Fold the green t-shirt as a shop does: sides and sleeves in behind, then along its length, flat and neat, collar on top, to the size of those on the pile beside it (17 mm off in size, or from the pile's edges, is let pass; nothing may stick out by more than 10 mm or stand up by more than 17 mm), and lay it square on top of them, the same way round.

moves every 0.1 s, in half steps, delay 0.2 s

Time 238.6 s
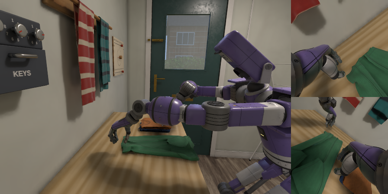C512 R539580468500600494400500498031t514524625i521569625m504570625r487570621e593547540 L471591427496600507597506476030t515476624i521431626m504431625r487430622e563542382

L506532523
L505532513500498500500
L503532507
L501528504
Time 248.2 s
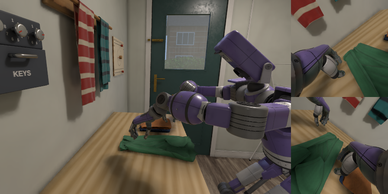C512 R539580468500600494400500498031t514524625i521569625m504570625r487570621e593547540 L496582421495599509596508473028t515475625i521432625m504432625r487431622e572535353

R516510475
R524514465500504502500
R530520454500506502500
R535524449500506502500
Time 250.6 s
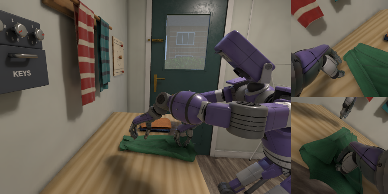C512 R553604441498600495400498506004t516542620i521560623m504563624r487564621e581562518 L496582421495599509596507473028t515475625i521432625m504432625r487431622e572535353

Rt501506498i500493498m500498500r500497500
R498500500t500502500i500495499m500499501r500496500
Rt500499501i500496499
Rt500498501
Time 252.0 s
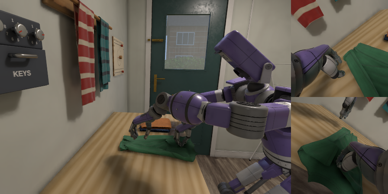C512 R552604441498600495400498506000t516547620i521554623m504556623r487555621e581562518 L496582421495599509596507473028t515475625i521432625m504432625r487431622e572535353

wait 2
Rt503517491i499487494m500493497r500499500
R500498500i499487495
R500494500
R500488502
R501482504500500498500r500499500
R501476508
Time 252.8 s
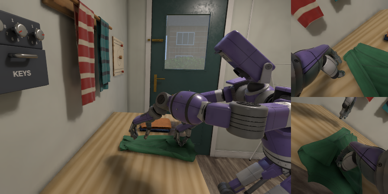C512 R552604441498600495400498506000t515549620i523554624m503555624r487553621e580562518 L496582421495599509596507473028t515475625i521432625m504432625r487431622e572535353

R502474510
R502472512502500498500
R503472514502498498500
R503478514e503480516
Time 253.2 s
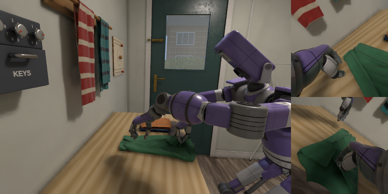C512 R553599442498600494400499506000t516549620i523554624m503555624r487552621e580560519 L496582421495599509596507473028t515475625i521432625m504432625r487431622e572535353

R502484512
R501492506
hold
hold
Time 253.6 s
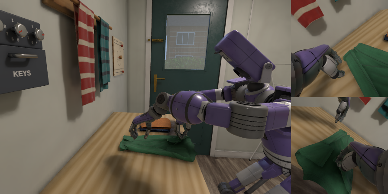C512 R553595445499600495400500505000t516549620i523554624m503555624r487552621e581556521 L496582421495599509596507473028t515475625i521432625m504432625r487431622e572535353

hold
R501496504498498500500 L506500501t500502500i500498500m500498500r500498500
R501492508 L513500502t500503500i500497500m500497500r500497500
R503484514496498499500 L522498500498502498500
R503478518494498499500 L533500500t500499500i500501500m500501500r500501500
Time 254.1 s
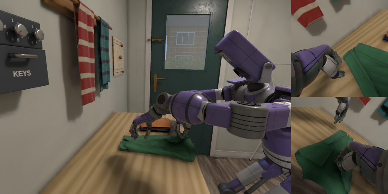C512 R553594446499600494400500505000t516549620i523554624m503555624r487552621e581556522 L497583421495599509596507473030t515476625i521431625m504431625r487430622e572535353

R503472526492496500500 L545502502500502498500
R506470531492496500500 L556502504499504496500e516492475
R505470538490496500500 L564502502499506496500e517492472
R504472544488496500500e546486560 L570504505499506496500e519494472
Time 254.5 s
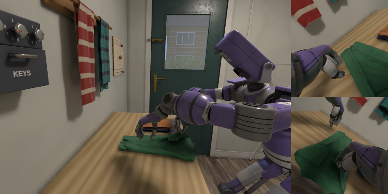C512 R554589450500599490400500502000t515549620i523554624m503555624r487552621e584554528 L504583421496600508596506471030t515476625i521431625m504431625r487430622e574535349

R505480550488494500500 L576508504499506494500e519500472
R504486552486494501500 L578506505499506494500e518496476
R506496552485494499500 L578514503
R504494552486494501500 L576514504499504496500
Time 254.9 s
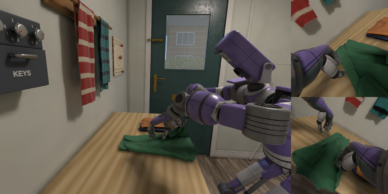C512 R555584459500598481400500499000t515549620i523554624m503555624r487552621e594551540 L520583422499600508594503467030t515475625i521431625m504431625r487430622e578533343

R503496550488496500500 L574516504499506496500
R503496548487496498500 L572518505
R504500540489496498500 L564518504497502496500
R500500533492496500500 L558522503e505502493
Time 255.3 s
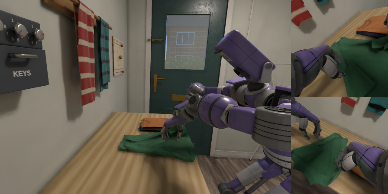C512 R556583470501596472400500495000t515549620i523554624m503555624r487552621e609550552 L536586423501600507593502464030t515475625i521431625m504431625r487430622e581534339

R501500524494498499500 L554530508500502498500e502508498
R501500514 L550534515e495516505
R499500506498500500500 L544542518e490522510
L532542518
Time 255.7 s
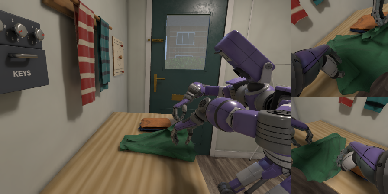C512 R556582476502594466400500493000t515549620i523554624m503555624r487552621e620549557 L548592424502600506593501463030t515475625i521431625m504431625r487430622e582536337

L523538514
L514532508
L505524503
L502518502
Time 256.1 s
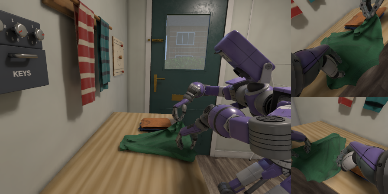C512 R556582476502594466400500493000t515549620i523554624m503555624r487552621e621548558 L555600428502600506593500463030t515475625i521431625m504431625r487430622e580541340

L502514500
L500510500
L500506500
L500504500
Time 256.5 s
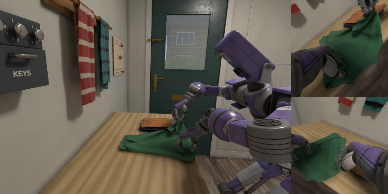C512 R556582476502594466400500493000t515549620i523554624m503555624r487552621e621548558 L555604428502600506593500463030t515475625i521431625m504431625r487430622e580544340

hold
hold
hold
L500500500501500504500
L500502500503500506500t500498500i500502500m500502500r500502500
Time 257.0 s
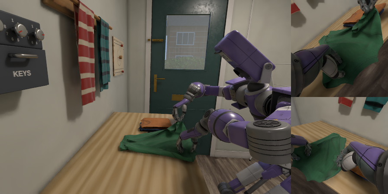C512 R556582476502594466400500493000t515549620i523554624m503555624r487552621e621548558 L555604428502600506593500463030t515475625i521431625m504431625r487430622e580544340

L498502500503500506500t500495499m500501500r500506500
L496500501t501489497i500505499m500503499r500506500
L494500501t501482495i500509497m500505498r500505500
L493500503t502479493i499512497m500506498
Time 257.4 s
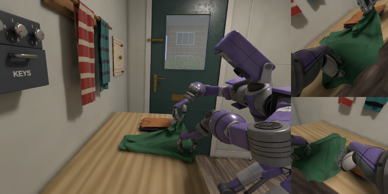C512 R556582476502594466400500493000t515549620i523554624m503555624r487552621e621548558 L555605428499600508593504463025t515472624i521433625m504432625r487434622e581545340

L493500503t502480492i499512496m500507498
L494500503t501487495m500506499r500502500
Lt500495499i500505499r500503500
Lt500501502i500503500m500501501r500504500
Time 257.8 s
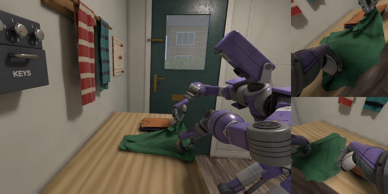C512 R556582476502594466400500493000t515549620i523554624m503555624r487552621e621548558 L553605429499600508593504463000t517451617i520443622m504440623r487438622e580546340

Lt500503502r500504500
Lt500505503i500503500r500504500
Lt500506503i500501500m500500501
Lt500506503m500499501
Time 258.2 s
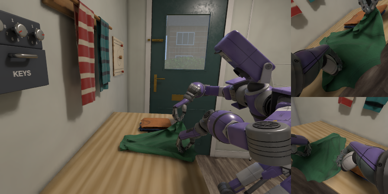C512 R556582476502594466400500493000t515549620i523554624m503555624r487552621e621548558 L553605429499600508593504463000t516453620i521443624m504442624r487442622e580546340

Lt500503501m500500501r500502500
hold
Lt500498499i500502500m500501500
Lt501490496i500506498m500503498
Lt502481492i500511496m500506497
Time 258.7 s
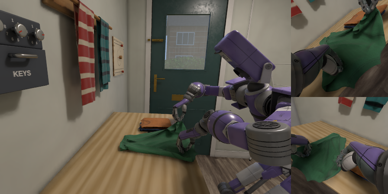C512 R556582476502594466400500493000t515549620i523554624m503555624r487552621e621548558 L553605429499600508593504463001t516458622i521443624m504442625r487445622e580546340

hold
Lt503485493i499511496
Lt503484492i498512495m501504499r500501500
Li498513495
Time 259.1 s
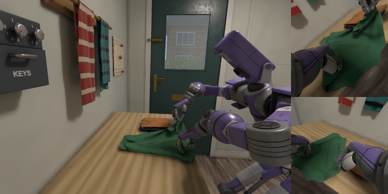C512 R556582476502594466400500493000t515549620i523554624m503555624r487552621e621548558 L553605429499600508593504463000t515452620i522445624m504446622r487446622e580546340

Lr500502500
Lt504484492i500514495m500504499
Li500515494
Lt504483491m500505498
L498500500r500501500
L496496499498500500500
L494492499
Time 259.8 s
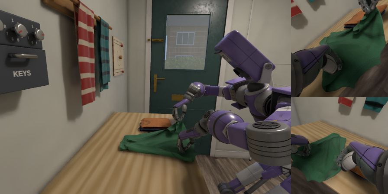C512 R556582476502594466400500493000t515549620i523554624m503555624r487552621e621548558 L553605429499600508593504463000t515451620i520445625m504447623r487448622e580546340

L493490497498500500500t503490496i500510496m500501500r500498500
L493492497t501503501i501503499m500497501r500495500
L496494499t501518504i501492501m500489502r501491500
L496496501t500512503i501497500m500495501r500494500
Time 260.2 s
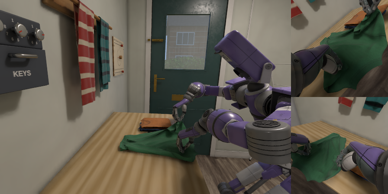C512 R556582476502594466400500493000t515549620i523554624m503555624r487552621e621548558 L552603428499600507593504463000t515452620i520445625m504447623r487448622e580545340

L498498500498500500500t500514503i500492501m500492501r500492500
Lt500510500i500492500m500493500r500491500
Lt500508500
hold
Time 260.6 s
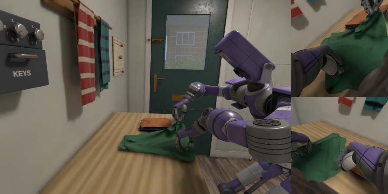C512 R556582476502594466400500493000t515549620i523554624m503555624r487552621e621548558 L551602428499600506593504463012t515466624i521440625m504439625r487439622e580544341

Li500499500
Lt500502500i500498500m500498500r500498500
Lt500502500m500498500
hold
L496502499
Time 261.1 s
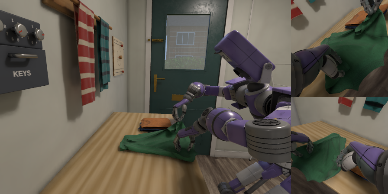C512 R556582476502594466400500493000t515549620i523554624m503555624r487552621e621548558 L551602428499600506593503463028t515474624i521432625m504432625r488431622e579544341

L492504500e498496502
L492506500500500502500e499500504
L492506501
L494506501
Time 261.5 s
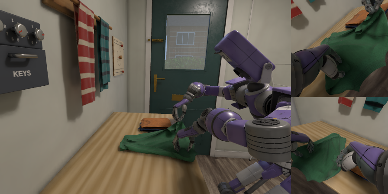C512 R556582476502594466400500493000t515549620i523554624m503555624r487552621e621548558 L550603428499600506593503463030t515475624i521431625m504431625r488430622e579544341

L498506500
L500508500
L500508500
hold
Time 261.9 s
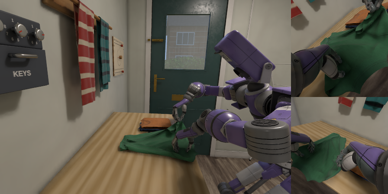C512 R556582476502594466400500493000t515549620i523554624m503555624r487552621e621548558 L549604428498600506593504462030t515475624i521431625m504431625r488430622e579544341

hold
Lt500498500i500502500m500502500r500502500
Lt501493499i500503500r500505500
Lt502485497i500507499m500504499r500505500
Lt502481495i499510498m500505499r500504500
Lt501484495i499509497m500505498r500503500
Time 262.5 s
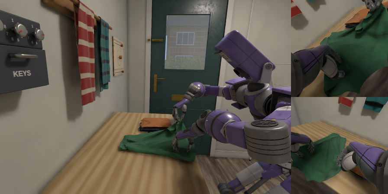C512 R556582476502594466400500493000t515549620i523554624m503555624r487552621e621548558 L549605428498600506593504463026t515474624i521432625m504432625r488432622e579545341

Lt500492497i500506498m500504499r500504500
Lt500496499i500504499m500504500
Lt500496499m500503500
Lt501492497i500507498m500504499r500502500
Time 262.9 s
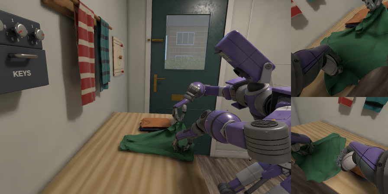C512 R556582476502594466400500493000t515549620i523554624m503555624r487552621e621548558 L549605428498600506593504463004t516458620i520440623m504437623r488437622e579545341

Lt501488495i500509497m500505498r500503500
Lt501490497i500508498m500505499
Lt500492497m500504499
Lt500488496i499510497m500505499r500502500
Lt501486494i499512496m501506498
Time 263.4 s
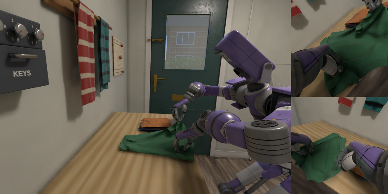C512 R556582476502594466400500493000t515549620i523554624m503555624r487552621e621548558 L549605428498600506593504463002t517457621i521440624m504440624r488442622e579545341

Lt501484493i499513496m501506498
Lt501482492i500515495m501507498r500502499
Lm500507497
Lt502481491i500516494m500507497r500502500
Lt501480491i499516494m500508497r500502500
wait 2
Lt501479490i498517493m500508497r500501500
hold
Lr500501500
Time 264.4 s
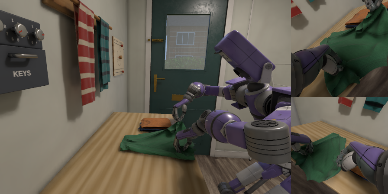C512 R556582476502594466400500493000t515549620i523554624m503555624r487552621e621548558 L549605428498600506593504463000t517456622i521441625m504443625r488446622e579545341

Li500518493r500501500
Lm501508496
hold
L500498500500498500500
L500494500
L500486502500498500500
L499480504500498500500
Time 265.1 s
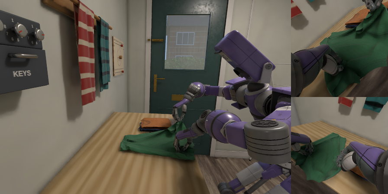C512 R556582476502594466400500493000t515549620i523554624m503555624r487552621e621548558 L549605428498600506593504463000t518457622i522441625m504443625r488447622e579545341

L499476506500496498500
L499478504
L499482504e495484507
L500488502500498500500e496484503
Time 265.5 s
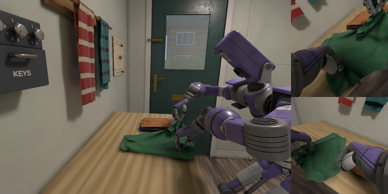C512 R556582476502594466400500493000t515549620i523554624m503555624r487552621e621548558 L549601429498600506594504465000t518457622i523441625m504443625r488447622e579543342

Le498494502
hold
Lt501478489
hold
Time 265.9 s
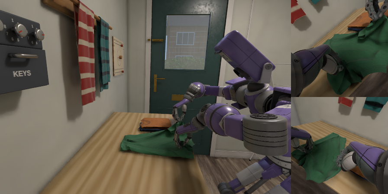C512 R556582476502594466400500493000t515549620i523554624m503555624r487552621e621548558 L549598429498600506594504466000t518457622i523441625m504443625r488447622e578541343

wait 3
L500504500
L502510498500502500500
L503520495500504500500
L503524493500504500500
